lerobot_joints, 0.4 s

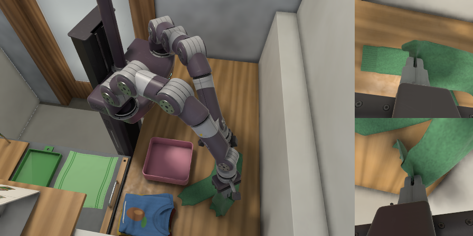R joints 11 41 29 69 -12 30 -140, 561 -309 962, 17 -14 -98, 66 75 1, 3. L joints -42 70 -15 82 141 -34 -93, 532 -137 964, 42 9 -90, 24 -97 1, 3. Torso joints 798. Base. Camera 525 -672 1957, -23 51 -83, 91 40 -1
{"right_j1.pos": 10.8, "right_j2.pos": 40.6, "right_j3.pos": 29.5, "right_j4.pos": 68.9, "right_j5.pos": -12.3, "right_j6.pos": 30.1, "right_j7.pos": -139.6, "right_grip.pos": 3, "left_j1.pos": -42.5, "left_j2.pos": 69.6, "left_j3.pos": -14.9, "left_j4.pos": 82.0, "left_j5.pos": 141.0, "left_j6.pos": -33.9, "left_j7.pos": -92.7, "left_grip.pos": 3, "t1.pos": 798.5, "forward.pos": 0.0, "left.pos": 0.0, "turn_left.pos": 0.0}

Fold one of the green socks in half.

{"right_j1.pos": 14.1, "right_j2.pos": 30.6, "right_j3.pos": 31.7, "right_j4.pos": 78.0, "right_j5.pos": -11.6, "right_j6.pos": 28.9, "right_j7.pos": -143.4, "right_grip.pos": 1, "left_j1.pos": -47.0, "left_j2.pos": 63.5, "left_j3.pos": -14.7, "left_j4.pos": 87.3, "left_j5.pos": 141.8, "left_j6.pos": -36.6, "left_j7.pos": -89.5, "left_grip.pos": 0, "t1.pos": 798.4, "forward.pos": -0.1, "left.pos": 0.0, "turn_left.pos": 0.0}
